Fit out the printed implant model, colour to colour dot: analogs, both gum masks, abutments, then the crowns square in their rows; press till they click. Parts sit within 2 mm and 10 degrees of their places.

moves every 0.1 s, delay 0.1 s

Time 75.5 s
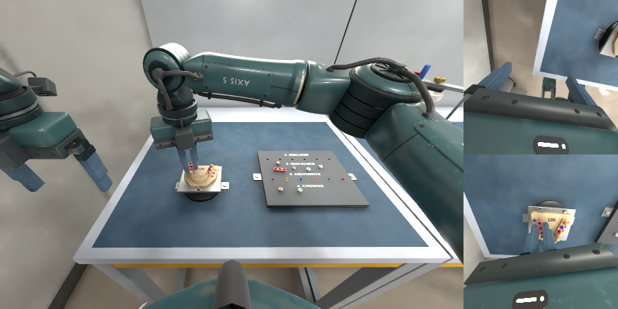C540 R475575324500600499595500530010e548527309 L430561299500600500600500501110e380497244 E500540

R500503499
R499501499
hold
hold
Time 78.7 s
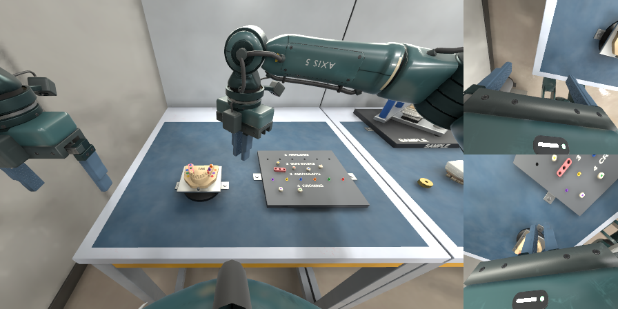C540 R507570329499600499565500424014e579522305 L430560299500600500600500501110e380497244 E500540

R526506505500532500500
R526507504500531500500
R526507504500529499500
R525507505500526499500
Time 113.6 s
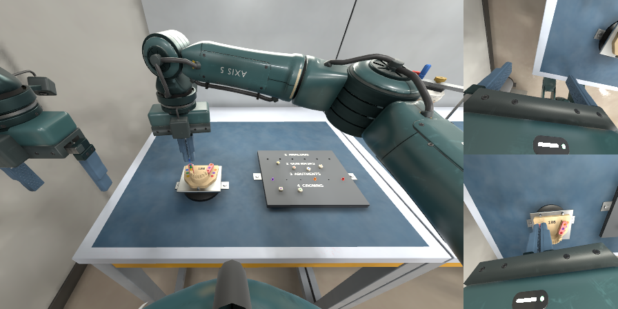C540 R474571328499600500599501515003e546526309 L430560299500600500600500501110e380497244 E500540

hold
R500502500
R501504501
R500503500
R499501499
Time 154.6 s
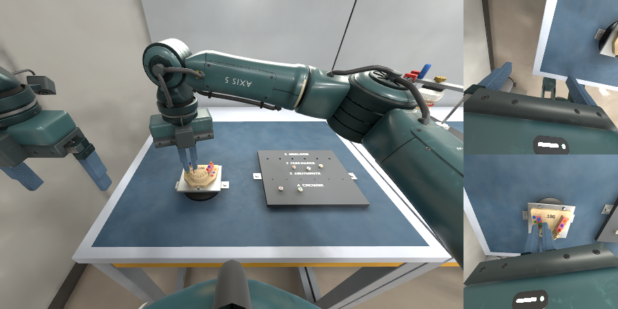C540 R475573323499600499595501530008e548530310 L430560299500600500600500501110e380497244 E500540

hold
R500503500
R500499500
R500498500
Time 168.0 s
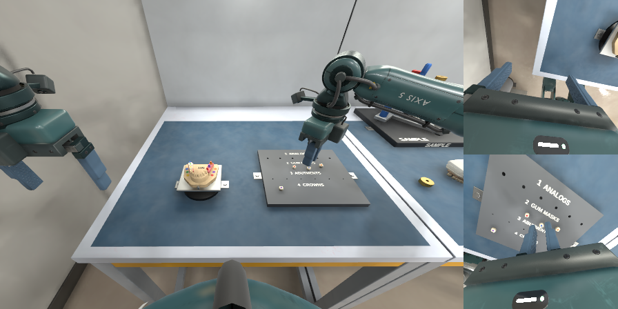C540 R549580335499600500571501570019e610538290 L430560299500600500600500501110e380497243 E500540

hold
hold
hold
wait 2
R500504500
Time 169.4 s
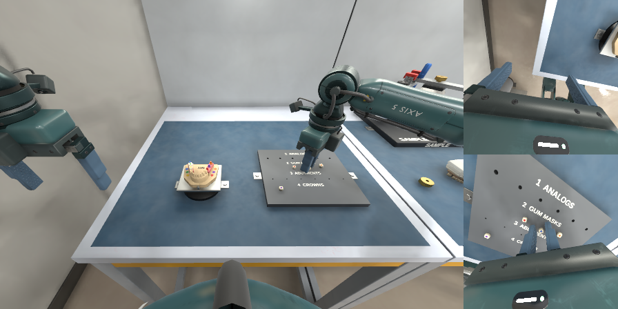C540 R549584335499600500572501570016e610540290 L430560299500600500600500501110e380497243 E500540

hold
hold
hold
hold
R500495500
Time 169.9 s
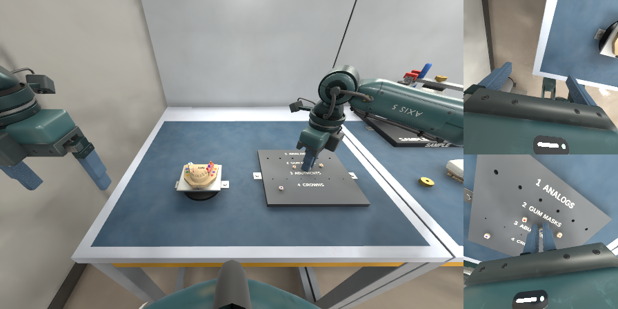C540 R549584335499600500572501570010e610540290 L430560299500600500600500501110e380497243 E500540

R499489500
R494484499
R486481499500502500500
R471482498499504500500
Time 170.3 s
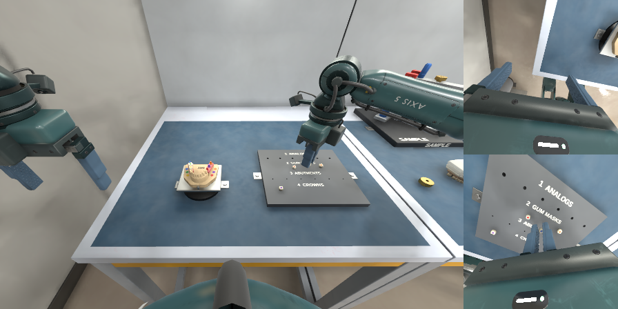C540 R547578334499600500572501569010e608537292 L430560299500600500600500501110e380497243 E500540

R456486497499506500500
R450489496500508500500
R449490495500509500500
R449490496500510500500
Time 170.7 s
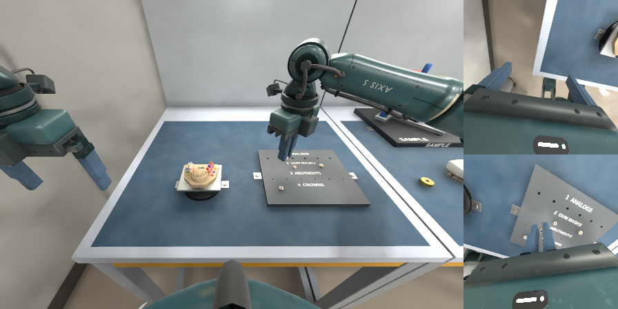C540 R526573332500600499580501560010e593533301 L430560299500600500600500501110e380497243 E500540

R449491496500510501500e461488516
R449491495500510501500
R450491495500510500500
R450493496500510500500
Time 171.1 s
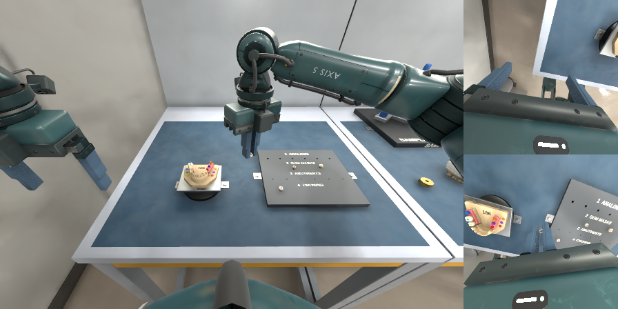C540 R501569330500600498589501546010e574529308 L430560299500600500600500501110e380497243 E500540

R450494496501510501500
R450496496501509501500
R453497496500508500500
R462499497500507500500
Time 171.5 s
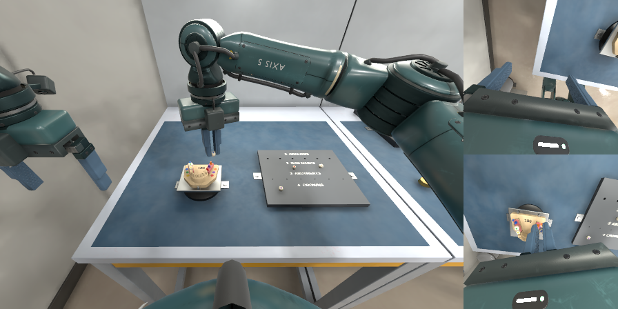C540 R482567328499600499594501535010e554526309 L430560299500600500600500501110e380497243 E500540

R473501498500505501500
R484503499
R490505499
R495506500
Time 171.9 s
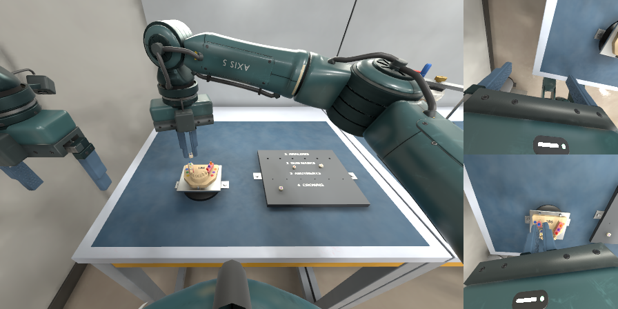C540 R474568328498600498595502530010e546526309 L430560299500600500600500501110e380497243 E500540

R499505500
R500503500
hold
hold
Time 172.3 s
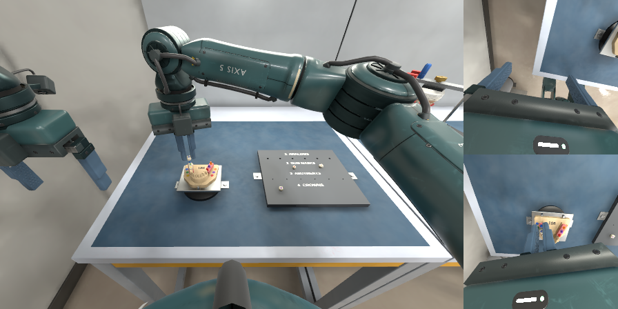C540 R473569328498600499595502530010e546527309 L430560299500600500600500501110e380497243 E500540

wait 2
R501501500
R501503500
R500504500
R500504500
R500504500
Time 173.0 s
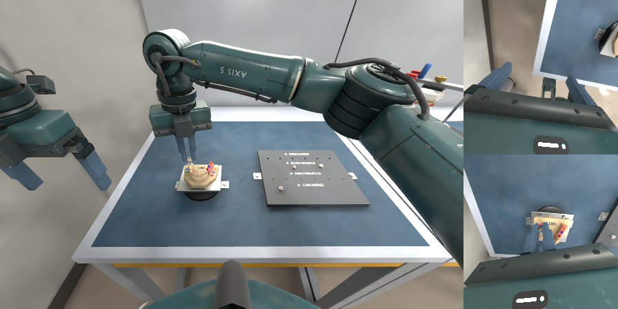C540 R473571327499600498595502531010e546528309 L430560299500600500600500501110e380497243 E500540

R500503500
R500502500
hold
hold
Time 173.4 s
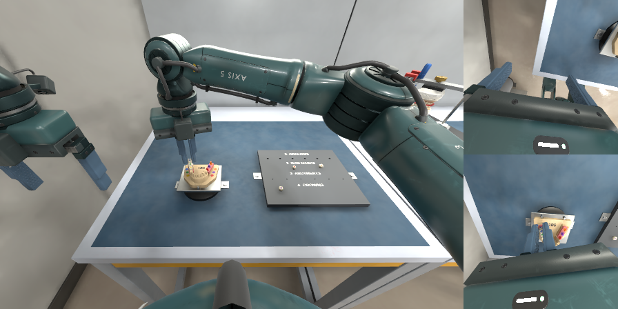C540 R474572328498600499595502530010e546528309 L430560299500600500600500501110e380497243 E500540

hold
R500502500
R500505500
R500507500
R500508500
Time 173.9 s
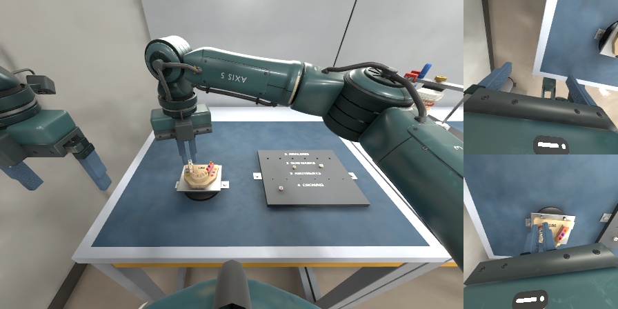C540 R473573328498600499595502530010e546529309 L430560299500600500600500501110e380497244 E500540

hold
hold
R500503500
R500499500
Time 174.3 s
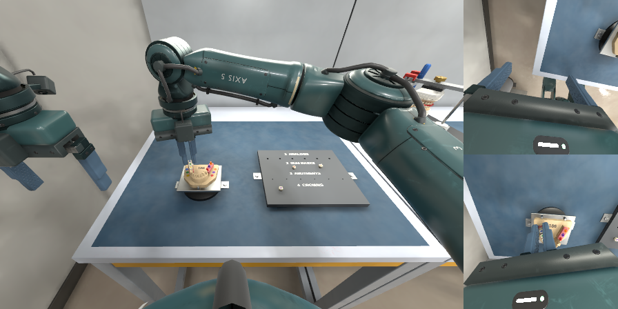C540 R473573328498600499595502530010e546529309 L430560299500600500600500501110e380497244 E500540

R500498500
hold
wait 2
R500500500
hold
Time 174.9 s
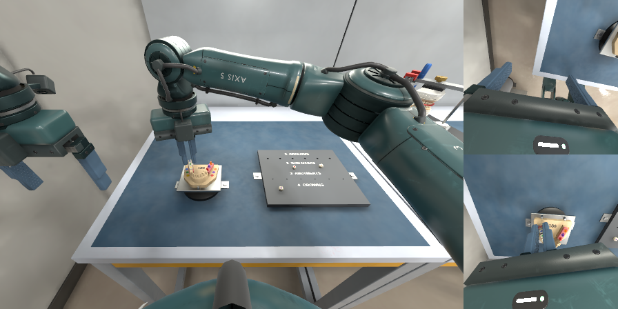C540 R473573328498600499595502530010e546529309 L430560299500600500600500501110e380497243 E500540

hold
hold
R500500500500500500510
R500500500500500500509
hold
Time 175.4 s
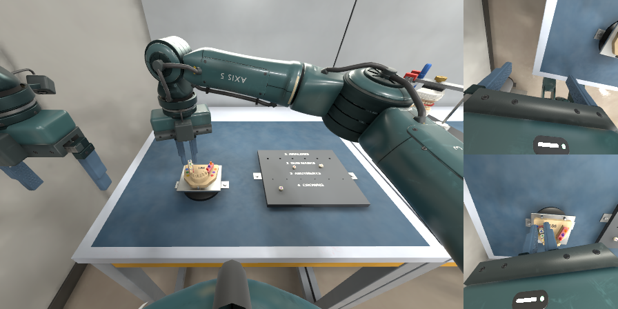C540 R473573328498600499595502530019e546529309 L430560299500600500600500501110e380497243 E500540

hold
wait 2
R500493500
R502487500
R511486501
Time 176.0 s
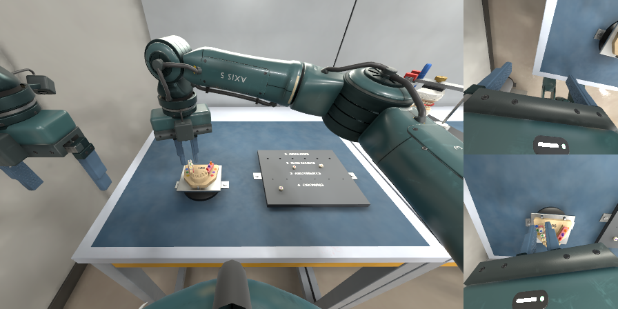C540 R473571328498600499595502531019e546527309 L430560299500600500600500501110e380497243 E500540

R522490503
R537494505500501500500
R548498506
R553501506500501500500
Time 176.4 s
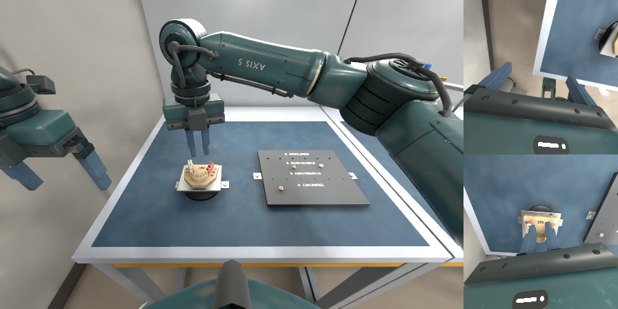C540 R486567329498600499595502530019e561527309 L430560299500600500600500501110e380497243 E500540

R553504506500501499500
R553507506500501499500
R552509506500502499500
R552510506
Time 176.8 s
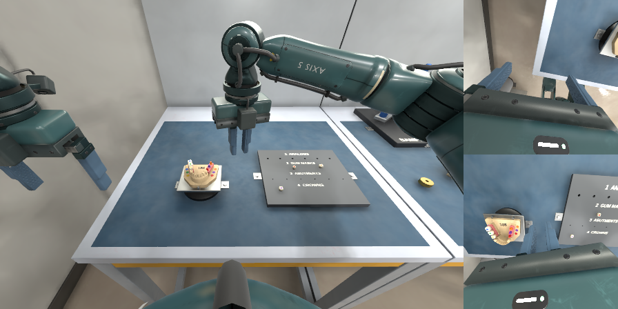C540 R509569332498600500596502528019e581530306 L430560299500600500600500501110e380497243 E500540

R552511506
R550511506500501499500
R548511506500502499500
R537512504
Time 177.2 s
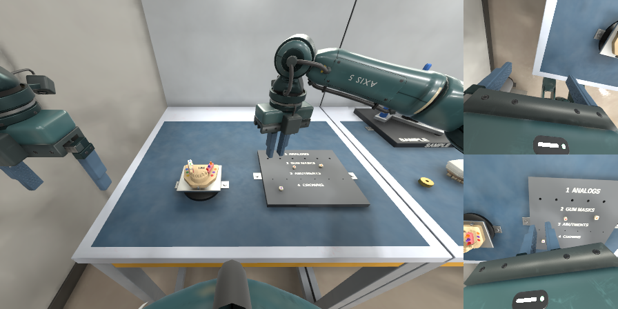C540 R531574335499600500596501526019e598534299 L430560299500600500600500501110e380497243 E500540

R524512503
R512511502
R505510501
R501509500
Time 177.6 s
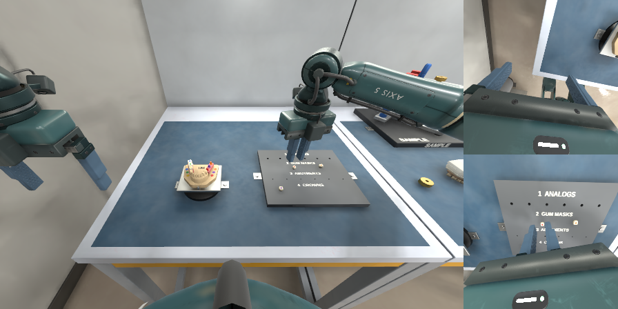C540 R540579336499600500597501526019e603537296 L430560299500600500600500501110e380497243 E500540

R500506500
R500503500
hold
hold
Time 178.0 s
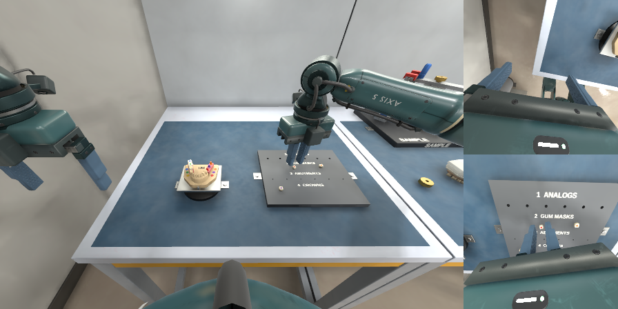C540 R540581336500600500597500526019e603538296 L430560299500600500600500501110e380497243 E500540

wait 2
R500504500
R500507500
R500508500
R500507500
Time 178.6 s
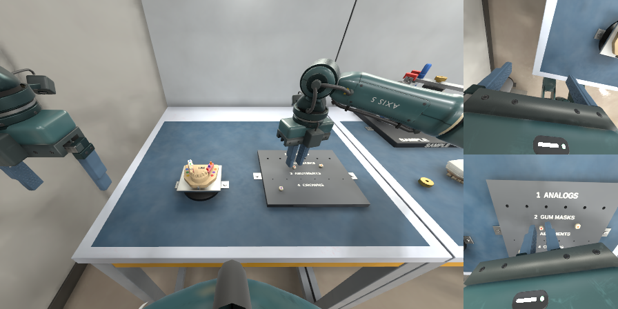C540 R541583336500600500597500526019e603539295 L430560299500600500600500501110e380497243 E500540

R500505500
R500503500
hold
hold
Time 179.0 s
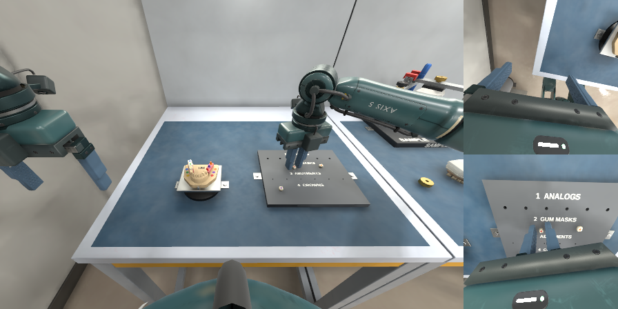C540 R541585336500600500597500526019e603540295 L430560299500600500600500501110e380497243 E500540

R500500500500500500482
hold
hold
hold
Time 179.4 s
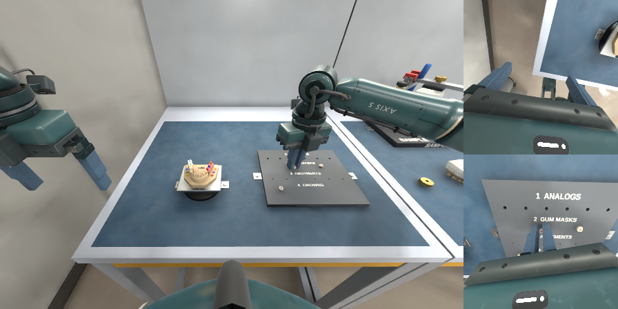C540 R541585336500600500597500526008e603540295 L430560299500600500600500501110e380497243 E500540

hold
hold
R500494500
R499488500e499490500
R493482498500502500500e495489503
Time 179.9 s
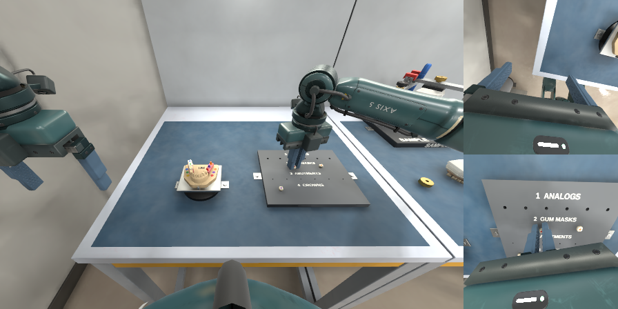C540 R541583336500600500597500526008e603538295 L430560299500600500600500501110e380497243 E500540

R485480497500505500500e489490507
R470479493500508500500e480487512
R456481490499511500500
R449483488499513500500
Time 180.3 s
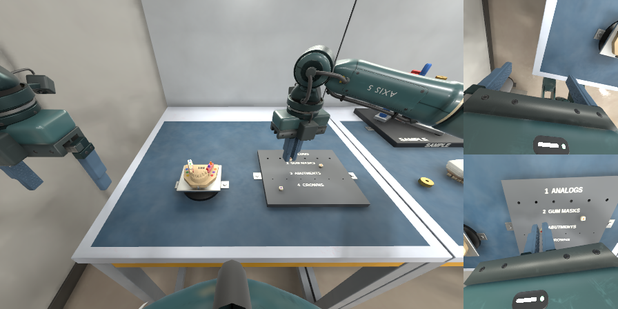C540 R528573333500600499599500514008e595532300 L430560299500600500600500501110e380497243 E500540

R449485488500514500500
R448487488500515501500
R447490487500515501500
R448493488500514500500
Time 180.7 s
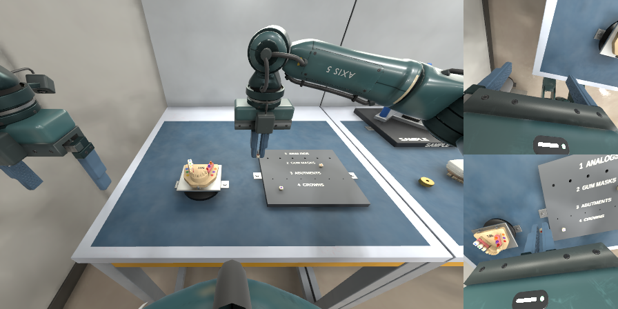C540 R508568328499600499600501495008e577528307 L430559299500600500600500501110e380497243 E500540

R451496489500514500500
R461499490500512501500
R472501493500510501500
R482503496500506501500
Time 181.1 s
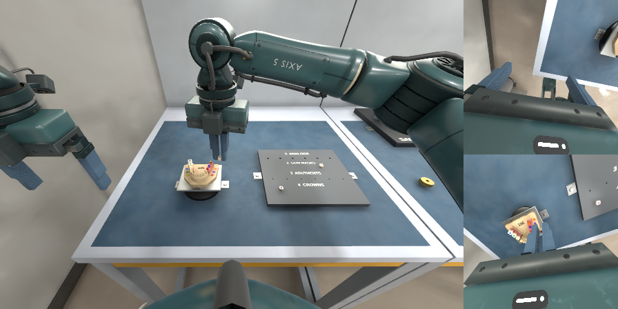C540 R489567323499600499597500476008e561525309 L430560299500600500600500501110e380497243 E500540

R489505498500503500500
R495506499
R498505500
R500503500
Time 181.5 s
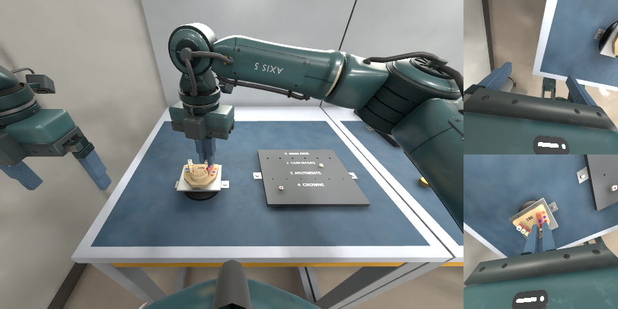C540 R485569322499600498596500471008e558526309 L430560299500600500600500501110e380497243 E500540

hold
hold
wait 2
R500501500
R500503500
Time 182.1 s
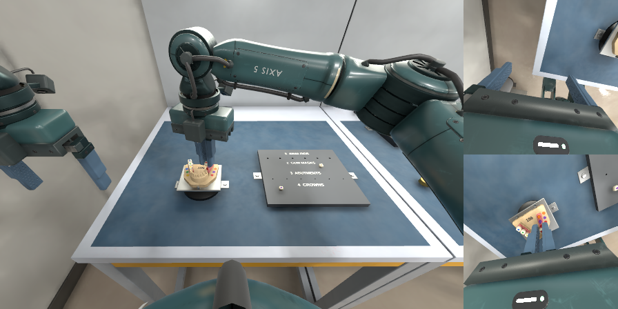C540 R485570322499600498596500472008e559526309 L430560299500600500600500501110e380497243 E500540

R500504500
R500504500
R500504500
R500504500
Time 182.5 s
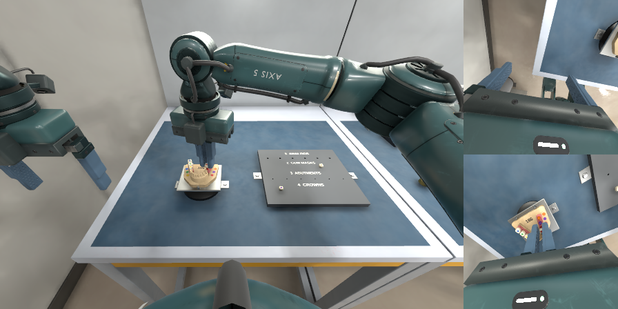C540 R485571323499600498596500472008e559527310 L430560299500600500600500501110e380497243 E500540

hold
hold
hold
R500502500
R500505500
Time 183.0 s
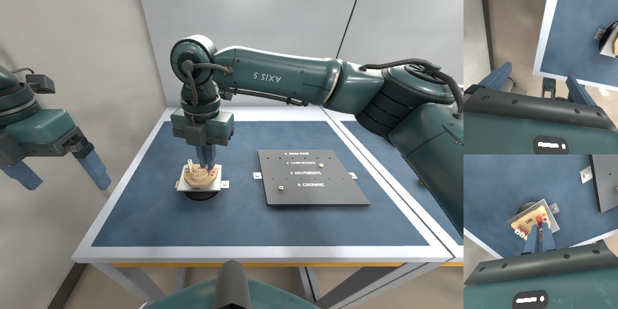C540 R485572323499600498596500472008e559528310 L430560299500600500600500501110e380497243 E500540

R500507500
R500508500
R500509500
hold
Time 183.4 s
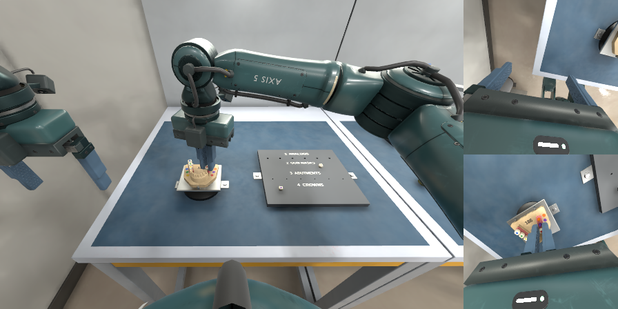C540 R485573323499600499596501472008e559528310 L430560299500600500600500501110e380497244 E500540

hold
hold
R500503500
R500499500
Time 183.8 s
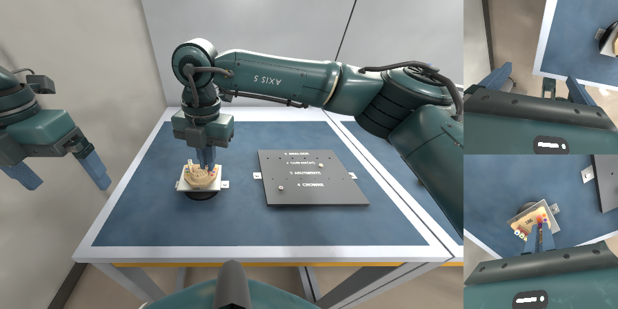C540 R485573323499600498596501472008e559528310 L430560299500600500600500501110e380497243 E500540

R500498500
hold
hold
hold
R500500500
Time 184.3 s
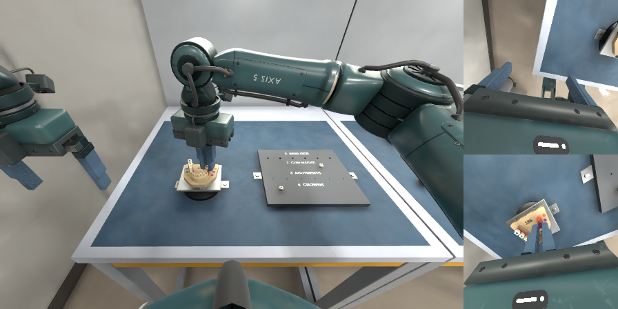C540 R485573322499600498596500472008e559528310 L430559299500600500600500501110e380497243 E500540

hold
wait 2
R500500500500500500510
hold
hold
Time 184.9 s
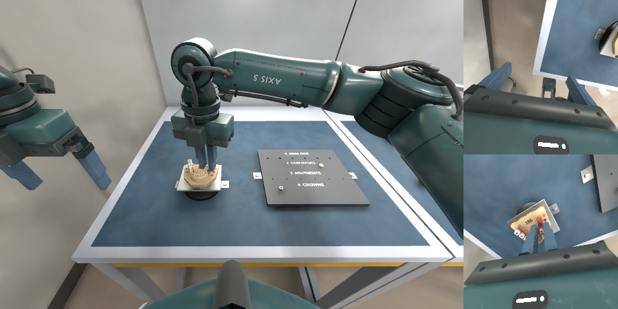C540 R485573322499600498596501472018e559528310 L430560299500600500600500501110e380497243 E500540

hold
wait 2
R500493500
R502487500
R510486498500499500500
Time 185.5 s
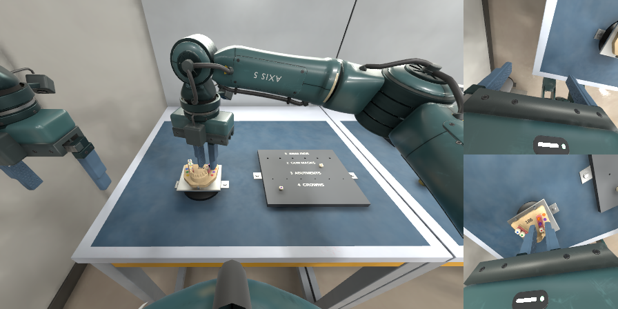C540 R485570322499600498596500472018e559527309 L430560299500600500600500501110e380497243 E500540

R522489498500497500500
R537493496500495500500
R548498494500494500500
R553504494500494500500
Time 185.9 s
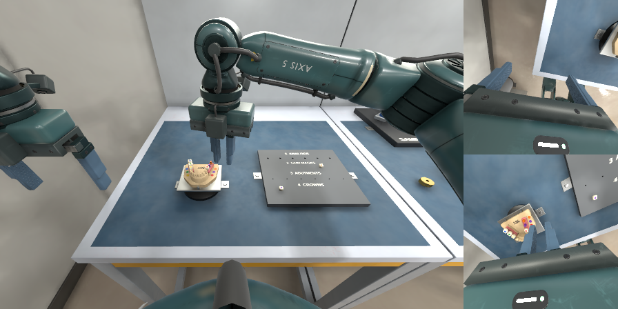C540 R503567320499600499598501479018e573526308 L430560299500600500600500501110e380497243 E500540

R553509494500493500500
R551515494500493500500
R546519495500493499500
R535519496500494499500
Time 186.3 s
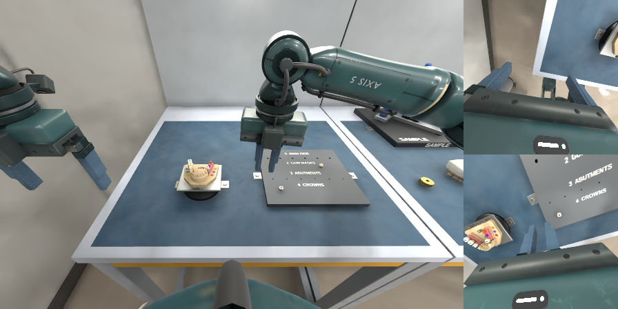C540 R522572318499600500599501488018e594532301 L430559299500600500600500501110e380497243 E500540

R522517497500495499500
R511514499500496500500
R504512500
R501509500
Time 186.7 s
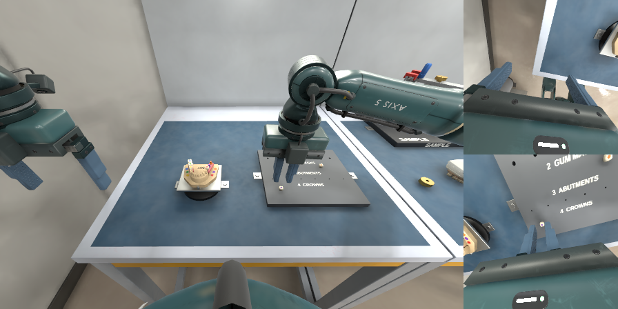C540 R528579318499600500600501494018e600536297 L430559299500600500600500501110e380497243 E500540

R500506500
R500503500
hold
hold
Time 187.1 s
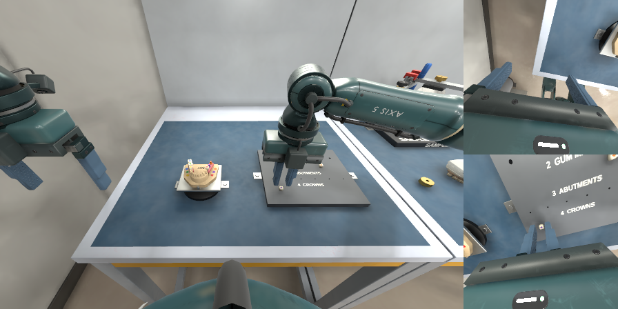C540 R528581318499600500600501494018e600537297 L430560299500600500600500501110e380497243 E500540

R500500500
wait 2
R500504500
R500508500
R500509500
R500507500
R500504500
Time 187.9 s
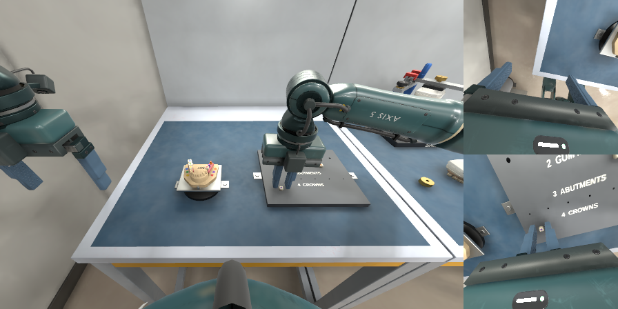C540 R528584318499600500600501494018e601539297 L430560299500600500600500501110e380497243 E500540

R500503500
hold
hold
R500500500500500500482
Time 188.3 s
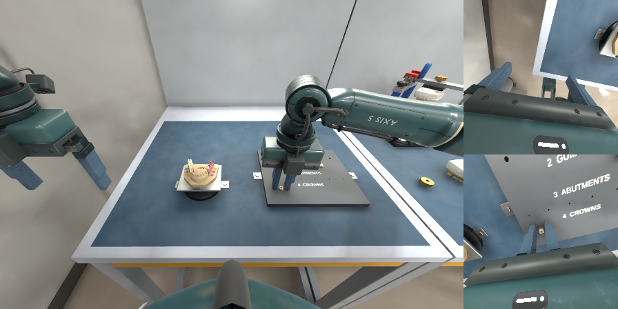C540 R528585318499600500600501494018e601539297 L430560299500600500600500501110e380497243 E500540

hold
hold
hold
hold
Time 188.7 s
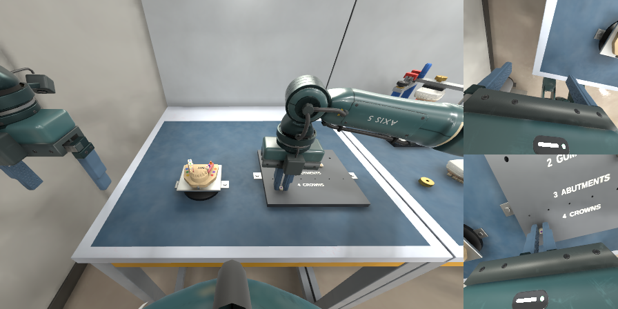C540 R528585318499600500600501494010e601539297 L430560299500600500600500501110e380497243 E500540

hold
R500494500
R499488500
R495482501500501500500e493486503
R487477502500503500500e487485507
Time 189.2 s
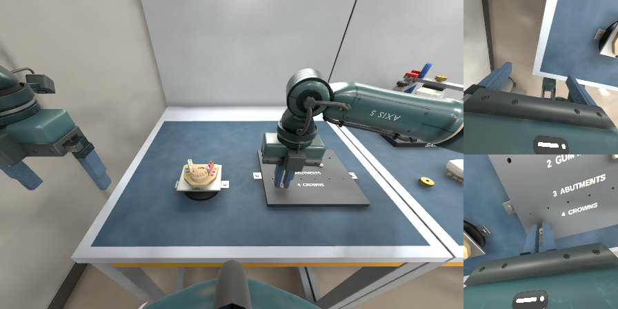C540 R527580318499600500600501493010e600536298 L430559299500600500600500501110e380497243 E500540

R473474505500505500500e473484514
R460474507499505500500e462482518
R452479509499506500500
R450485509500507500500
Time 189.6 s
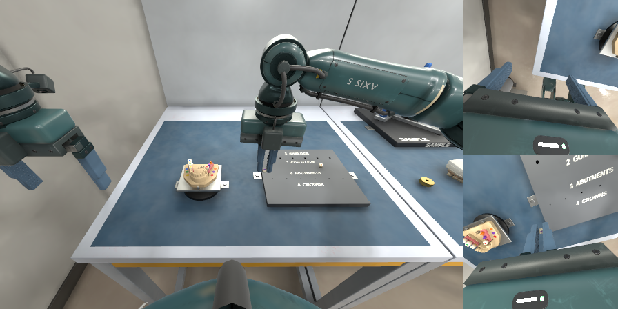C540 R509569321499600498599500484010e584529305 L430559299500600500600500501110e380497243 E500540

R450491509501507501500
R452495509501507501500
R461499507500506500500
R471501505500505500500
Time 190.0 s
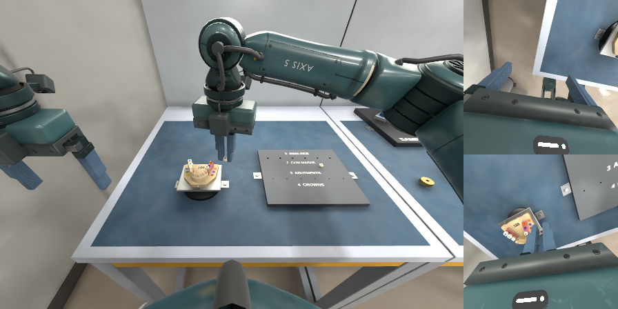C540 R490567324499600498597500474010e564526309 L430559299500600500600500501110e380497243 E500540

R482503504500504501500
R489505503
R495506501
R499506500
